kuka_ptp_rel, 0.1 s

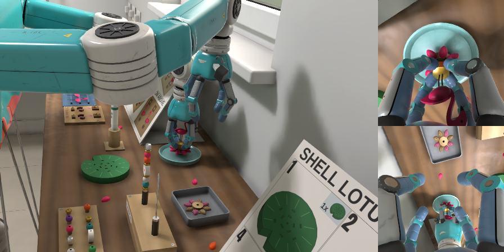R joints 89 50 -61 83 93 -102 -76, 534 -210 209, 0 0 -100, -62 79 0, 59, tips 0 -36 123, 37 0 123, 0 37 123, -37 0 123. L joints 88 9 -73 51 -97 85 80, 535 -20 43, 0 0 -100, 93 37 0, 15, tips 0 14 123, 14 0 123, 0 -15 123, -15 0 122. Torso joints 338. Base. Camera 285 -955 507, 25 88 -39, 97 -24 9

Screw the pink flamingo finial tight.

R: PTP_REL {A1 0.00, A2 -0.02, A3 -0.01, A4 -0.06, A5 -0.01, A6 0.01, A7 -0.04}
R: GRIP(59.2)
L: PTP_REL {A1 -0.29, A2 -0.31, A3 -0.19, A4 -0.54, A5 -0.09, A6 -0.32, A7 -0.82}
L: GRIP(0.0)
L: SET_thumb({thumb_x 0.0, thumb_y -5.0, thumb_z -4.0})
L: SET_index({index_x -7.0, index_y 0.0, index_z -7.0})
L: SET_middle({middle_x 0.0, middle_y 7.0, middle_z -7.0})
L: SET_ring({ring_x 7.0, ring_y 0.0, ring_z -7.0})
